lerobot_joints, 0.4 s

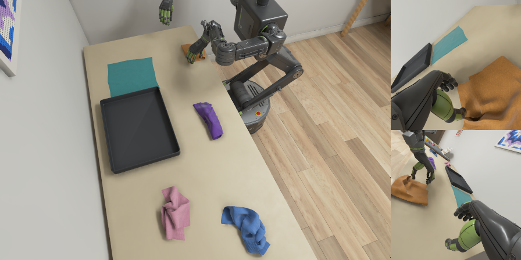R joints 108 75 -105 94 135 -55 -54, 483 -312 890, 12 24 -96, 49 83 26, 61, tips 15 9 125, 21 85 125, 4 85 125, -13 85 122, -27 87 109. L joints 98 14 -101 119 57 -93 113, 406 -17 805, 2 0 -100, -100 -9 -2, 56, tips 15 -11 124, 21 -83 125, 4 -83 125, -13 -83 121, -27 -82 111. Torso joints 258. Base. Camera 789 1081 1835, -17 -49 -85, -95 33 0
{"right_j1.pos": 107.6, "right_j2.pos": 75.4, "right_j3.pos": -105.0, "right_j4.pos": 93.9, "right_j5.pos": 134.7, "right_j6.pos": -55.5, "right_j7.pos": -53.8, "right_grip.pos": 63, "right_thumb_x.pos": 14.8, "right_thumb_y.pos": 9.1, "right_thumb_z.pos": 124.7, "right_index_x.pos": 20.8, "right_index_y.pos": 84.5, "right_index_z.pos": 125.4, "right_middle_x.pos": 4.0, "right_middle_y.pos": 84.8, "right_middle_z.pos": 125.3, "right_ring_x.pos": -12.7, "right_ring_y.pos": 85.4, "right_ring_z.pos": 121.5, "right_little_x.pos": -27.4, "right_little_y.pos": 87.1, "right_little_z.pos": 109.2, "left_j1.pos": 97.9, "left_j2.pos": 13.6, "left_j3.pos": -100.7, "left_j4.pos": 119.4, "left_j5.pos": 56.8, "left_j6.pos": -92.7, "left_j7.pos": 113.1, "left_grip.pos": 59, "left_thumb_x.pos": 15.2, "left_thumb_y.pos": -11.2, "left_thumb_z.pos": 124.0, "left_index_x.pos": 21.0, "left_index_y.pos": -82.5, "left_index_z.pos": 125.4, "left_middle_x.pos": 3.9, "left_middle_y.pos": -82.7, "left_middle_z.pos": 125.4, "left_ring_x.pos": -12.6, "left_ring_y.pos": -82.8, "left_ring_z.pos": 121.1, "left_little_x.pos": -26.5, "left_little_y.pos": -82.0, "left_little_z.pos": 111.0, "t1.pos": 258.4, "forward.pos": 0.0, "left.pos": 0.0, "turn_left.pos": 0.0}

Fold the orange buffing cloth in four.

{"right_j1.pos": 107.6, "right_j2.pos": 75.4, "right_j3.pos": -105.1, "right_j4.pos": 93.9, "right_j5.pos": 134.7, "right_j6.pos": -55.5, "right_j7.pos": -53.8, "right_grip.pos": 63, "right_thumb_x.pos": 14.9, "right_thumb_y.pos": 8.8, "right_thumb_z.pos": 124.7, "right_index_x.pos": 20.8, "right_index_y.pos": 84.9, "right_index_z.pos": 125.4, "right_middle_x.pos": 4.1, "right_middle_y.pos": 84.4, "right_middle_z.pos": 124.6, "right_ring_x.pos": -12.7, "right_ring_y.pos": 85.2, "right_ring_z.pos": 121.5, "right_little_x.pos": -27.6, "right_little_y.pos": 88.0, "right_little_z.pos": 109.2, "left_j1.pos": 96.6, "left_j2.pos": 13.0, "left_j3.pos": -101.7, "left_j4.pos": 119.2, "left_j5.pos": 55.4, "left_j6.pos": -93.0, "left_j7.pos": 114.6, "left_grip.pos": 58, "left_thumb_x.pos": 15.1, "left_thumb_y.pos": -11.5, "left_thumb_z.pos": 124.0, "left_index_x.pos": 21.0, "left_index_y.pos": -83.1, "left_index_z.pos": 125.4, "left_middle_x.pos": 3.9, "left_middle_y.pos": -83.1, "left_middle_z.pos": 125.4, "left_ring_x.pos": -12.6, "left_ring_y.pos": -82.9, "left_ring_z.pos": 121.1, "left_little_x.pos": -27.6, "left_little_y.pos": -85.6, "left_little_z.pos": 108.9, "t1.pos": 258.5, "forward.pos": 0.0, "left.pos": 0.2, "turn_left.pos": 0.0}
